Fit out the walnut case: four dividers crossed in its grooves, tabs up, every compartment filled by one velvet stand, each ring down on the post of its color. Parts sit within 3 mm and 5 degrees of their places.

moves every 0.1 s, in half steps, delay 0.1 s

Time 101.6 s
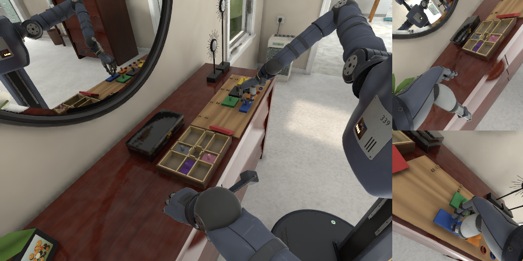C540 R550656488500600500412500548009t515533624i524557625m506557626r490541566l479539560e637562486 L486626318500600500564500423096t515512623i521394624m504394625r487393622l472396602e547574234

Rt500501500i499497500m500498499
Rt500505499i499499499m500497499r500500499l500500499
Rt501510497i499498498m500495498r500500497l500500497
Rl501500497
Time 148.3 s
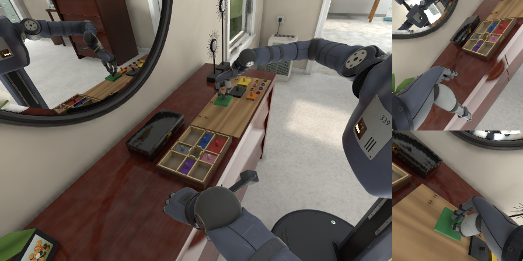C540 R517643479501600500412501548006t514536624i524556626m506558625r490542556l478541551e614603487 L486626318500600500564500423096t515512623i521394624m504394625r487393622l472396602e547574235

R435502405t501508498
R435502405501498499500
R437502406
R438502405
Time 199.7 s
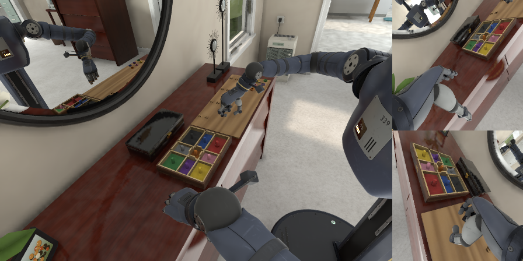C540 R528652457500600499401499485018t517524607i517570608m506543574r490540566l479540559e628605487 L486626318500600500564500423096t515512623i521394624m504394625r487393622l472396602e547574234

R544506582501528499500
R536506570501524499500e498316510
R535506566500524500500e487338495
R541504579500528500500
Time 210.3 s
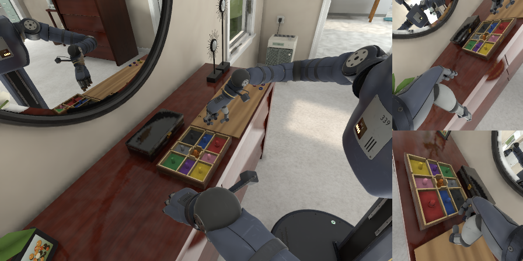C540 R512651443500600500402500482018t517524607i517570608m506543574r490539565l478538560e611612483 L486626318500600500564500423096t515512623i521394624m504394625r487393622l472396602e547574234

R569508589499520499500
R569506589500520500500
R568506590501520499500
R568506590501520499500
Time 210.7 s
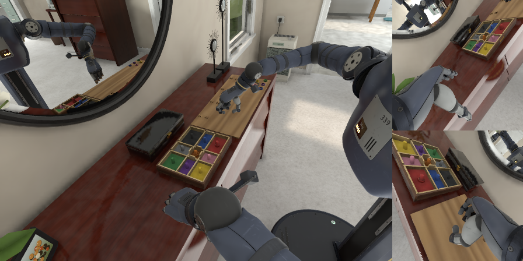C540 R527653463500600500400500497018t517524607i517570608m506543574r491540566l478539560e629591489 L486626318500600500564500423096t515512623i521394624m504394625r487393622l472396602e547574234

R568506590500520500500
R569506591499520499500e532380487
R569506591500520500500e525408482
R569506591500520500500
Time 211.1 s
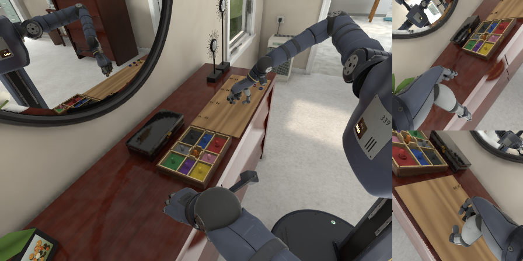C540 R542654482500600500401500512018t517524607i517570608m506543574r491540566l478539560e637565487 L486626318500600500564500423096t515512623i521394624m504394625r487393622l472396602e547574234

R569506591500520500500
R568508590499520499500
R568506590500520500500
R568506593501520499500
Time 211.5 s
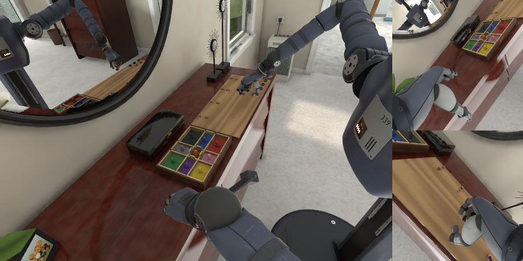C540 R557656502500600499404500527018t517524607i517570608m506543574r491540566l478539560e639554483 L486626318500600500564500423096t515512623i521394624m504394625r487393622l472396602e547574234

R571506593500520500500
R569508589500520500500
R561508577500518500500
R550506565501514499500
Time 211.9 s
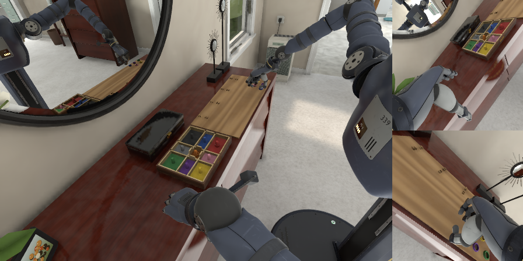C540 R572657521499600499409500541018t517524607i517570608m506543574r491540566l478539560e650560482 L486625318500600500564500423096t515512623i521394624m504394625r487393622l472396602e547574234

R537502548501510499500
R526502533500508500500
R514502517
hold
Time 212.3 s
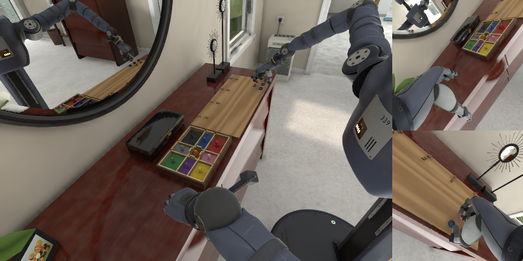C540 R579658531499600499412500548018t517524607i517570608m506543574r491540566l478539560e653563482 L486626318500600500564500423096t515512623i521394624m504394625r487393622l472396602e547574234

R500498500
hold
hold
hold
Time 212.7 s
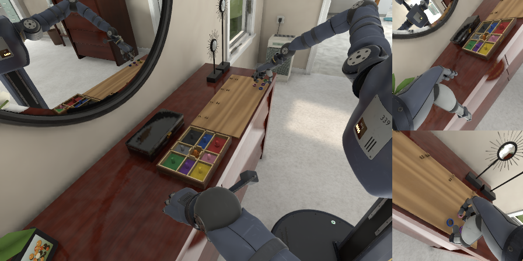C540 R579658531499600499412500548018t517524607i517570608m506543574r491540566l478539560e652563482 L486626318500600500564500423096t515512623i521394624m504394625r487393622l472396602e547574234

R499522499501500499500
R496542498
R497546500500500497500
R499536501
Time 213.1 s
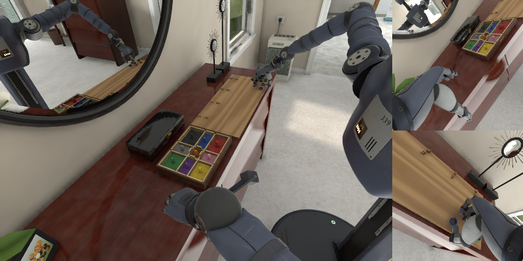C540 R578664531500600500412500548018t517524607i517570608m506543574r491540566l478539560e650566484 L486626318500600500564500423096t515512623i521394624m504394625r487393622l472396602e547574234

R500520500
hold
hold
Rt500505500i500496500
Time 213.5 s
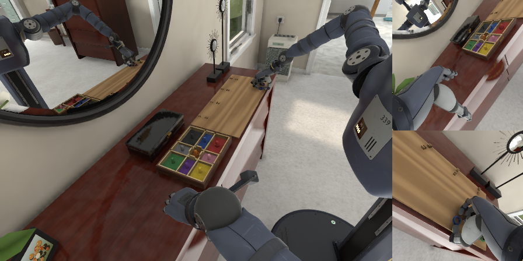C540 R578667531501600500412501548018t517524607i517570608m506543574r491540566l478539560e649568484 L486625318500600500564500423096t515512623i521394624m504394625r487393622l472396602e547574234

Ri500495500
hold
Ri500495500
Rt500501499i501495500
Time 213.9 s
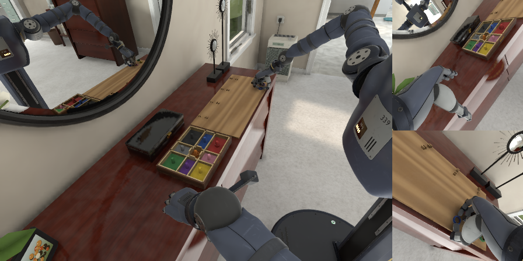C540 R578667531501600500412501548010t517529607i518564608m506543574r491540566l478539560e649568484 L486626318500600500564500423096t515512623i521394624m504394625r487393622l472396602e547574234

Rt500502500i500495500
Rt500500499i500499499
Rt500503498i500498498m500500498r500500498l501501498
Rm500500497r500500497
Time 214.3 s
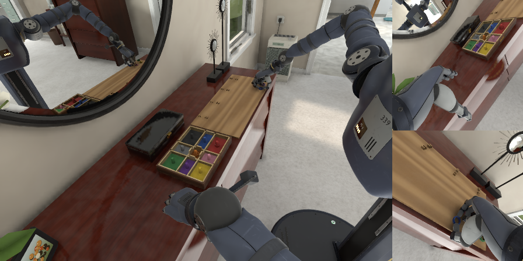C540 R578667531501600500412501548009t517529606i518563608m506544573r491540565l479539559e649568484 L486626318500600500564500423096t515512623i521394624m504394625r487393622l472396602e547574234

Rt501504499i501496499m500500497l501500497
Rm500500497r500500497l500500497
Ri501495498m500500497
Rt500503498m500500497r499500497l500500498
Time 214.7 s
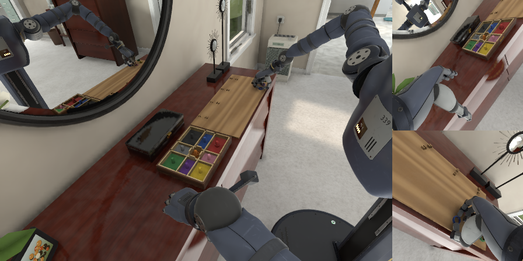C540 R578667531501600500412501548009t518530607i518563608m506544569r491540561l479539556e649568484 L486626318500600500564500423096t515512623i521394624m504394625r487393622l472396602e547574234

R501500499m500500497r499500497l500501498
R501488499
R499474499m500500497r500501498l500501498
R488458487500498500500
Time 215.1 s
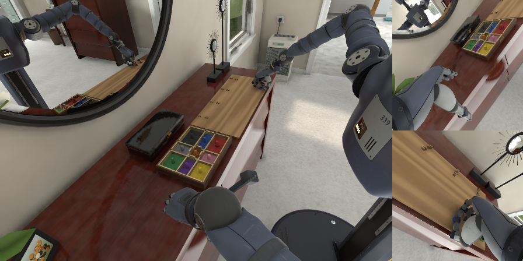C540 R578664531501600500412501548009t518530607i518563608m506544566r490540559l478540553e650566484 L486626318500600500564500423096t515512623i521394624m504394625r487393622l472396602e547574234

R474448469500496500500
R458454446500492500500m500501500r500502499l500501499
R446468430500490500500e459442494
R440484427500490500500e449450498
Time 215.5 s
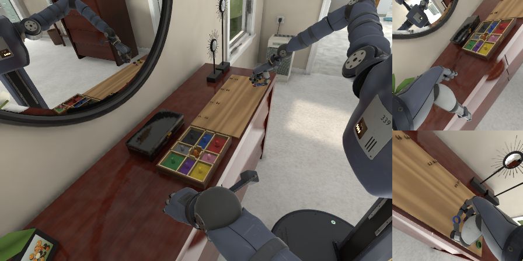C540 R570655520501600500410500543009t518530607i518563608m506544565r490542557l478541552e646555482 L486625318500600500564500423096t515512623i521394624m504394625r487393622l472396602e547574235

R443494430500490500500e449466501
R443498427499490501500e474494505
R439500417497488500500e495532513
R432500413499488501500e504556519
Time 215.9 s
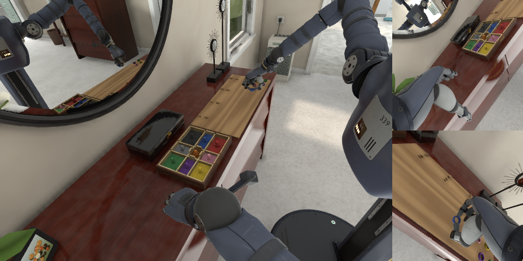C540 R557654504501600500407501535009t518530607i518563608m506545565r490543557l478542552e639554483 L486626318500600500564500423096t515512623i521394624m504394625r487393622l472396602e547574234

R429500413500486503500e494560520
R428500414501482501500e484568521
R429500413500478500500
R429500413500474500500
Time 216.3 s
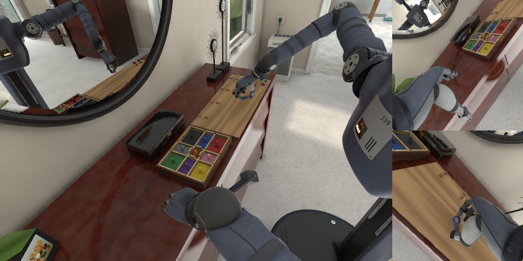C540 R542654485500600500403500523009t518530607i518563608m506545565r490543557l478542552e637569488 L486625318500600500564500423096t515512623i521394624m504394625r487393622l472396602e547574234

R432502413500470500500
R432502413499466501500
R432500416499464501500
R435500419500462500500
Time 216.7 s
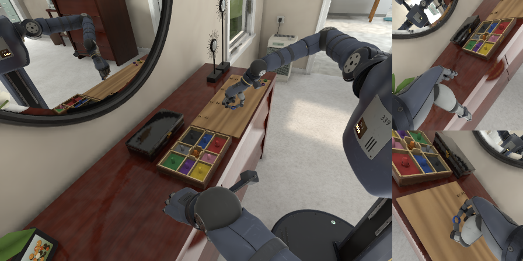C540 R527654467500600500400500499009t518530607i518563608m506545565r490543557l478542552e628594489 L486625318500600500564500423096t515512623i521394624m504394625r487393622l472396602e547574234

R437500422500462500500
R442500426500462500500
R444500432500462500500
R446500433500460500500
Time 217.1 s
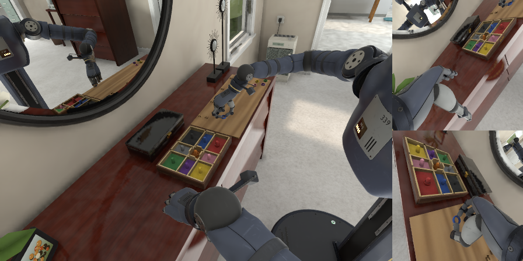C540 R514654450501600500405501470009t518530607i518563608m506545565r490543557l478542552e612611484 L486626318500600500564500423096t515512623i521394624m504394625r487393622l472396602e547574234

R446500433500460500500
R447500432499462501500
R447500432499462501500
R448500436501464501500
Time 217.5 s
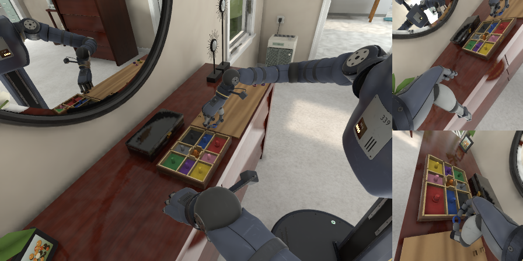C540 R502655436501600500418501443009t518530607i518563608m506545565r490543557l478542552e595618476 L486626318500600500564500423096t515512623i521394624m504394625r487393622l472396602e547574234

R455500443501468501500
R465500456500476500500
R475500471500484500500
R486500483499490501500
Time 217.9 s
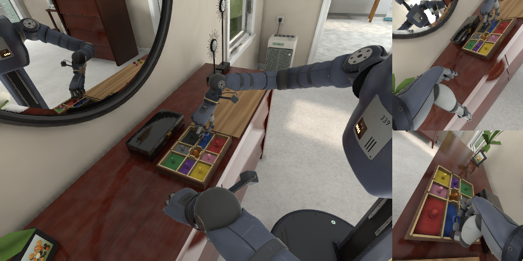C540 R494655426501600501430501429009t518530607i518563608m506545565r490543557l478542552e583620469 L486626318500600500564500423096t515512623i521394624m504394625r487393622l472396602e547574234

R495500491
hold
R500500500500500500500
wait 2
R503506500
R503510500
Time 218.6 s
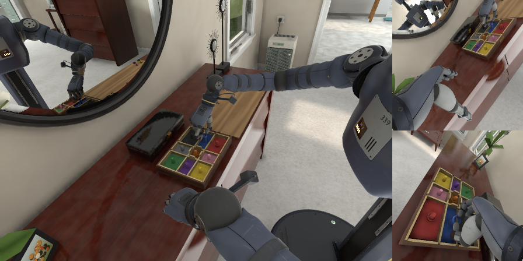C540 R493655425500600500432500427009t518530607i518563608m506545565r490543557l478542552e582621468 L486626318500600500564500423096t515512623i521394624m504394625r487393622l472396602e547574234

R503508500
R500506500
R500510500t499502499i501494498
R500516500
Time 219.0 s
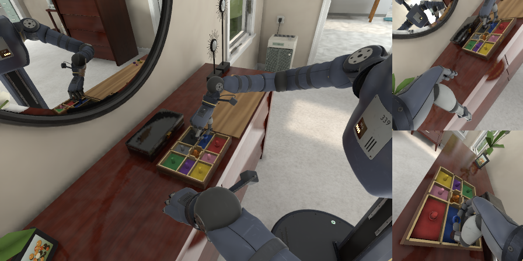C540 R494657425500600500431500427009t518530607i518563608m506545565r490543557l478542552e582621468 L486626318500600500564500423096t515512623i521394624m504394625r487393622l472396602e547574234

R500520500
R500522500
R500522500
R500518500
